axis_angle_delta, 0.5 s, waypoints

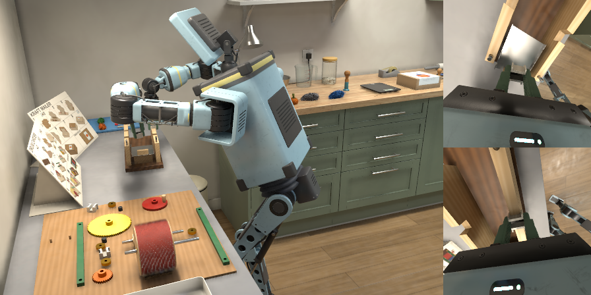R 576 -147 943, 1 4 -100, -82 -57 -4, 26. L 520 68 983, 0 -14 -99, -66 -75 11, 26. Base. Camera -539 1640 1620, 36 -86 -36, -93 -37 -4

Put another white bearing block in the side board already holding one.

right position: 0.0 0.1 -1.5; rotation: -0.92 0.39 0.01 2.2; gripper: 0.0
left position: 0.0 0.0 0.0; gripper: 0.0
base: 0.0 0.0 0.0
